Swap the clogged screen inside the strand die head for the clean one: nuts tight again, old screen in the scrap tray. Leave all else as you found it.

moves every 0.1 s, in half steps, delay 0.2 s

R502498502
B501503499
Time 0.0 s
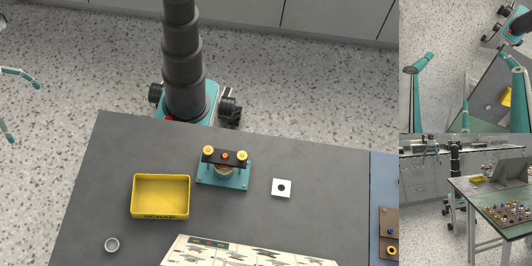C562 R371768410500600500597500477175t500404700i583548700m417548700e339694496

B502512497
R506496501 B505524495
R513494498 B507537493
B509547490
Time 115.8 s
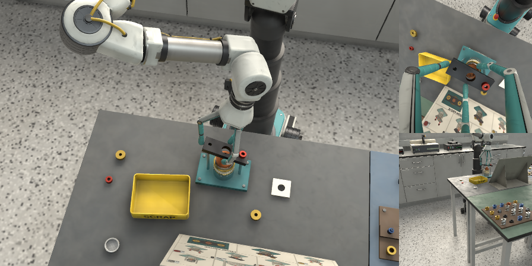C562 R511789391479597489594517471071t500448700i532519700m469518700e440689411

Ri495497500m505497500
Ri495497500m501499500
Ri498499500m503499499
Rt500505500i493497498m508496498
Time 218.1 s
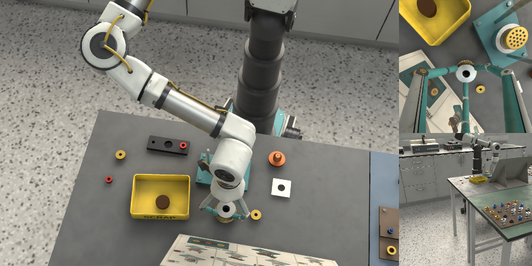C562 R514813357501600499594500534045t500473698i526516699m475515699e446710412

Rt500538485i450469474m549470475
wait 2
R504496503
R504494503
R504490503
R502486500
R502482500
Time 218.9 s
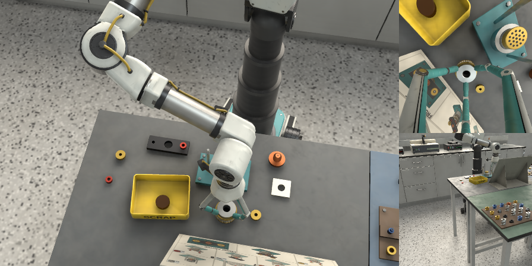C562 R514813358501600500594499534045t500474698i526516699m475515699e446710412

R502480500
R502484500
hold
R502490500
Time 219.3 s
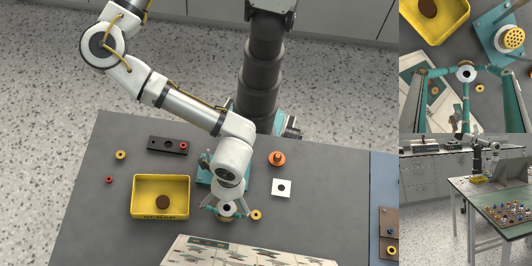C562 R514811358500600499594500534045t500474698i526516699m475516699e446709412

Rt500537486m550471474
hold
hold
R501474504
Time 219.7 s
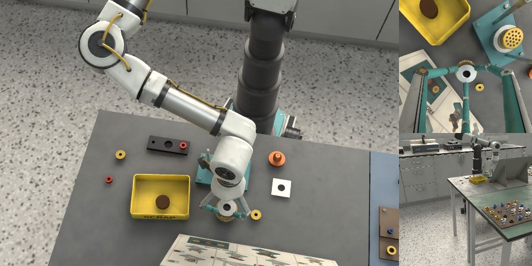C562 R514810357500600499594500534045t500474698i526516699m475516699e446709412

R501454508
R497430518
R494420533e466456508
R493422552e456456517
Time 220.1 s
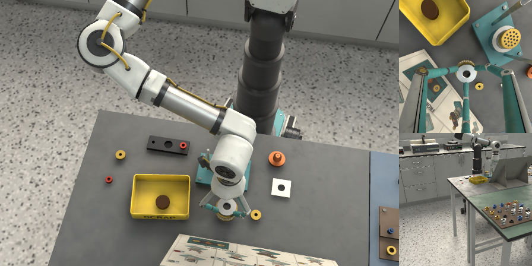C562 R514806358500600499594500534045t500474698i526516699m476516699e444706412

R492434572e453464524
R493454586e452480532
R495470597e453492536
R499484601i449470474m549470474e459498536
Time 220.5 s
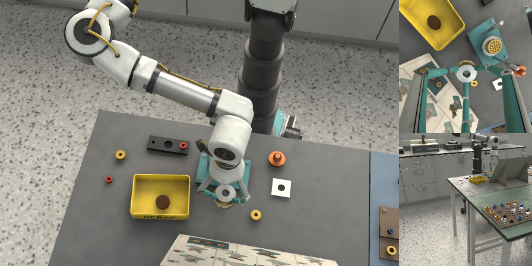C562 R513796366500600499594500534045t500474698i526516699m476516699e437700416

R505494600
R507500588
R510502573
R508500548
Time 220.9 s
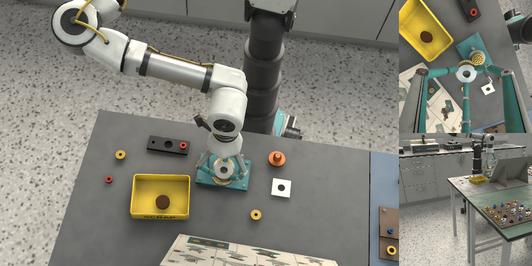C562 R512794381500600499594500534045t500474698i526516699m475516699e431701421

hold
hold
hold
hold
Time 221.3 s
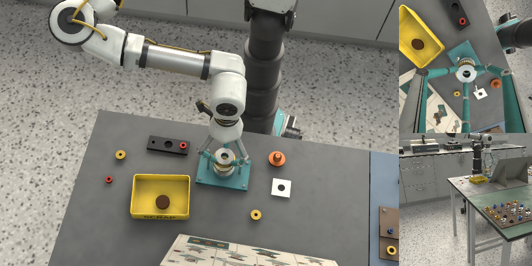C562 R513794389500600499594500534045t500474698i526516699m475516699e430702423

hold
R504498501
R504502501t500536487i449470473m550471473
R504504501
R502506500
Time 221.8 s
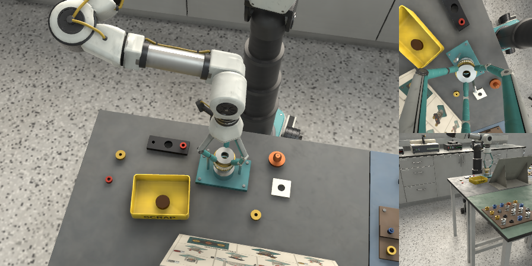C562 R513795389500600499594500534045t500474698i526516699m475516699e430702423

R502508500
R502512502
R504516503
R502518502
